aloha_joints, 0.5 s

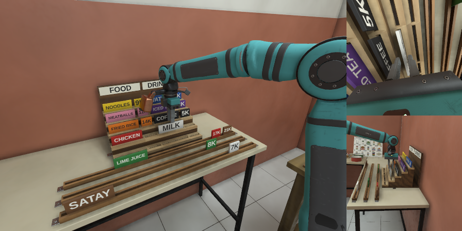R joints -31 7 96 0 77 -76, 627 347 107, 0 1 -100, -96 -29 0, 21. Base. Camera -137 458 463, 91 -15 -40, -17 -99 -2
[-0.548, 0.117, 1.672, 0.004, 1.343, -1.319, 0.19, 0.000, 0.000, 0.000]

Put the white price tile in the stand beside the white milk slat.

[-0.476, -0.037, 1.780, 0.003, 1.392, -1.390, 0.29, 0.000, 0.000, 0.000]
